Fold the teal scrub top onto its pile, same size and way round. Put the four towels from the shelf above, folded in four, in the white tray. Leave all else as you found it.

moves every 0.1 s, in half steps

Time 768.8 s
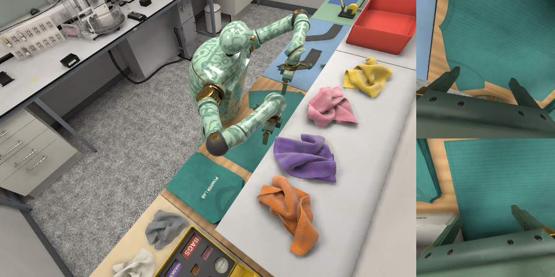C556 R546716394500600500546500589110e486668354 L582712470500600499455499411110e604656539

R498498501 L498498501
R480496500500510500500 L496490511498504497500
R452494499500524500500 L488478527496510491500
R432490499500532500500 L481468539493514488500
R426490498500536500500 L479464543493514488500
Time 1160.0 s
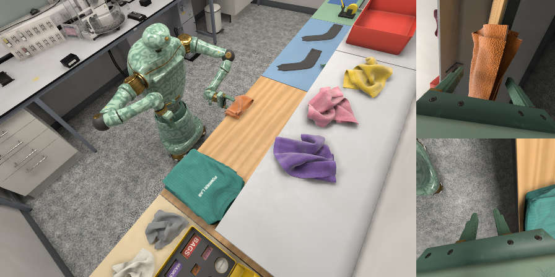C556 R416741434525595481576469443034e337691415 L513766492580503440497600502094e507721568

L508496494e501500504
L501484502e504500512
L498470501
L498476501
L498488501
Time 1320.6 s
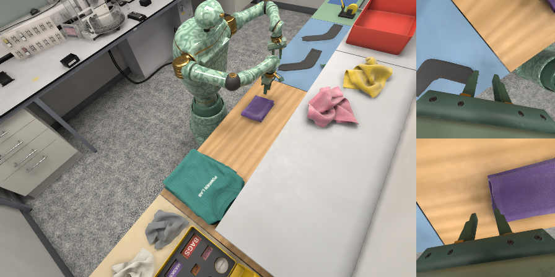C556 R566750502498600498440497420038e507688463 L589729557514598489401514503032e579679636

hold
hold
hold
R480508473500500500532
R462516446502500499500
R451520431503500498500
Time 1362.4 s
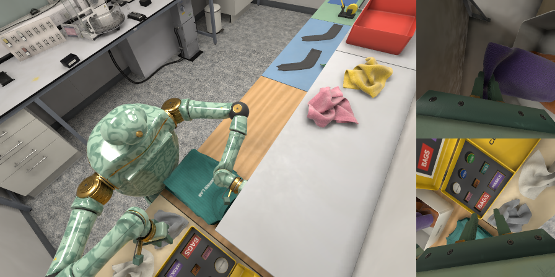C556 R431711275520597486403517484036e363674242 L532708304579509440492600506010e510677402

L460504530514498519500
L463508527519500526500
L465510526522500529500
L465510526522500529500e497464512
L468512524522500529500
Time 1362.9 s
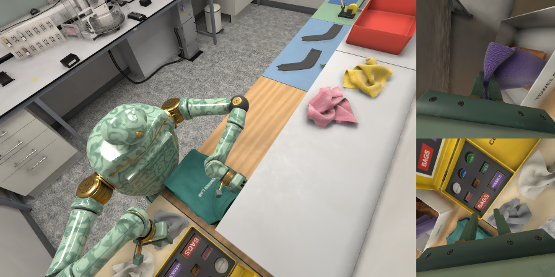C556 R431711275520597486403517484036e363674242 L522711312575534443473594520010e510671406

L473516520523500528500
L476516518523500528500
L476516518522500529500
L479522518522500529500
L485528514520500527500
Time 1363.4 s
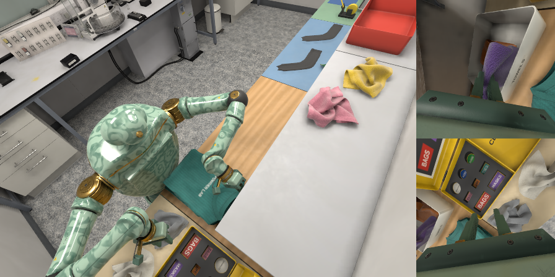C556 R431711275520597486403517484036e363674242 L515715317563562453451579537010e509665408

L502536499514500519500
L516542485508500511500
L529542478505500506500
L536536475502500503500
L540532473
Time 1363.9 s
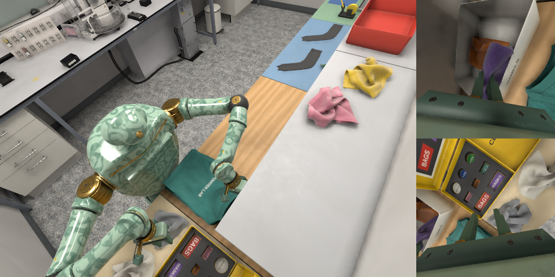C556 R431711275520597486403517484036e363674242 L519726314554574460441567545010e510671404

L538534471
L537534470499500498500
L537530473498500497500
L522518483
hold
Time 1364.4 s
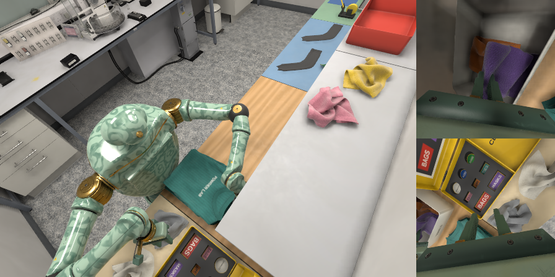C556 R431711275520597486403517484036e363674242 L528734307554573459441568544010e510678399

L500498500
hold
hold
hold
hold
hold
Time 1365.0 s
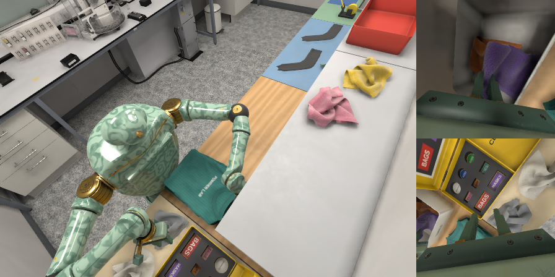C556 R431711275520597486403517484036e363674242 L529734307555573459442568544010e510678399

L514504489496500495500
L530508477493500490500e496512485
L537514473492500489500
L537514473492500489500
L534522475496500495500
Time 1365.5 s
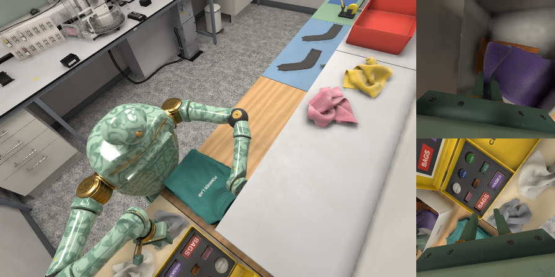C556 R431711275520597486403517484036e363674242 L537737301560566455447575540010e509682395

L530526477501500502500
L527530480506500508500
L526530481507502510500
L526532481507502510500
L527534482507500510500
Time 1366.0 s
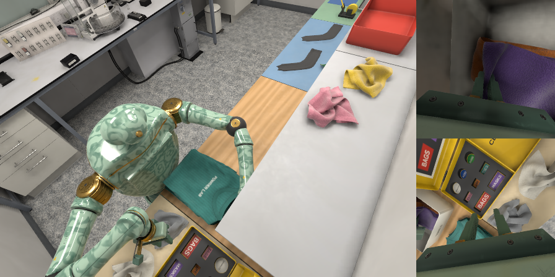C556 R431711275520597486403517484036e363674242 L544746295554573459442568544010e506686388

L526534481506500508500
L524530482505500506500
L514518489
L505504496501500502500
hold
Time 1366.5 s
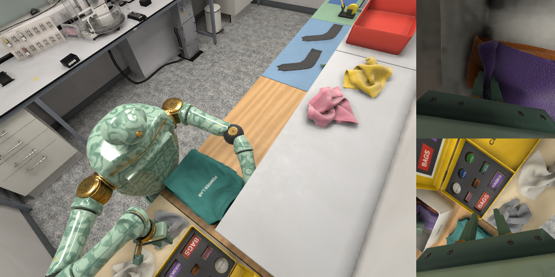C556 R431711275520597486403517484036e363674242 L549751292551577461439564546010e503691381

hold
hold
L505492496499500498540
L511484492498500497540
L514482489495502496531
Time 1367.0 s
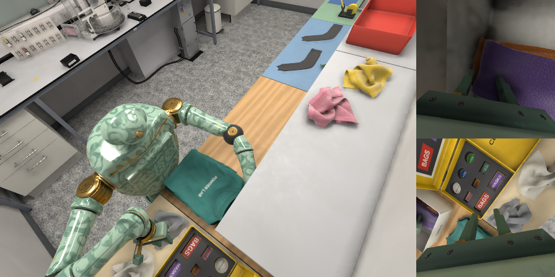C556 R431711275520597486403517484036e363674242 L550749290552576460440565545056e503691380

L513488490493504498500
L509494496494504499500
L503496498
hold
hold
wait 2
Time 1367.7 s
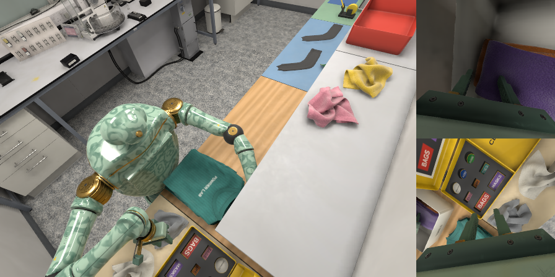C556 R431711275520597486403517484036e363674242 L552747289551574457441567545056e503691381

L497482502494498489500
L492464506488496477500e515476526
L481452514484496475500
L468448524484498479500
L460446530487498482500
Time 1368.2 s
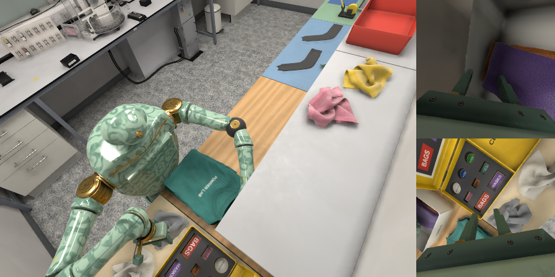C556 R431711275520597486403517484036e363674242 L548739292563561452451579536056e507686388

L457446532489500486500
L453448535492500489500
L452452536493500490500
L450458537e508474534
L448464541501500502500
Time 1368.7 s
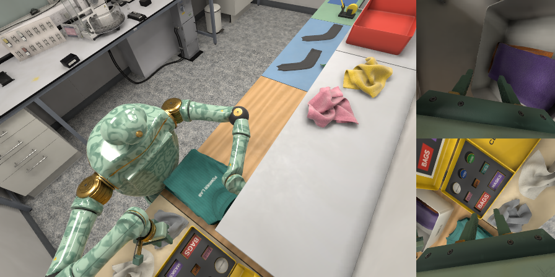C556 R431711275520597486403517484036e363674242 L535726302569550447460586530056e510681399

L447466542
L444468542505498504500
L445470543506498505500
L448468544506500508500e498468521
L451466549508500511500e498460527
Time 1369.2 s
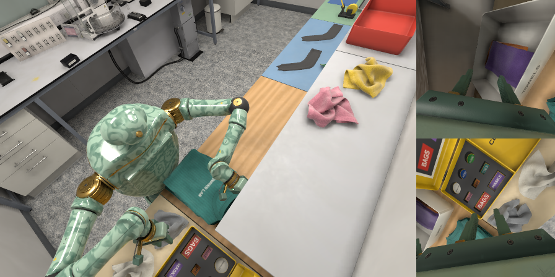C556 R431711275520597486403517484036e363674242 L521718313567555449456584533056e511674407

L454466552511500514500e496456531
L458468554514500515500
L459466555514500515500
L457468557513498518500
L461466559514498519500
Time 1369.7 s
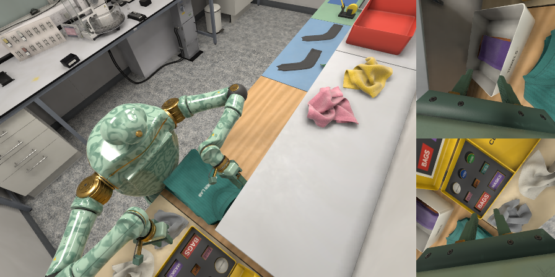C556 R431711275520597486403517484036e363674242 L510709327559567455446574540056e509663416

L465468561516500518500
L468468564517500520500
L469468566517500522500
L470468567517500522500
L470468567517500522500
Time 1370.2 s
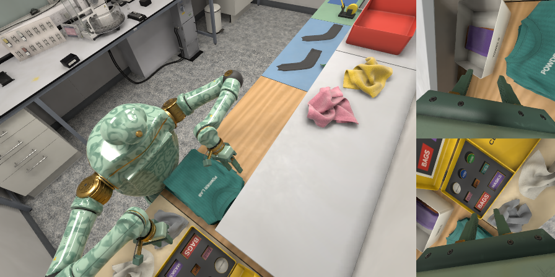C556 R431711275520597486403517484036e363674242 L501701344546582465435558549056e506655429

L471468562516500521500
L481478539512500513500
hold
hold
hold
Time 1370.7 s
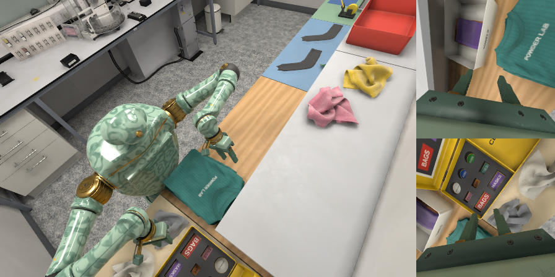C556 R431711275520597486403517484036e363674242 L498697352538588472430547553056e503652435

hold
hold
L498498501
R498492501 L498492501
R498478501e498486504 L497478502e495484504
R497462502499500498500e498474507 L497464502e494472505
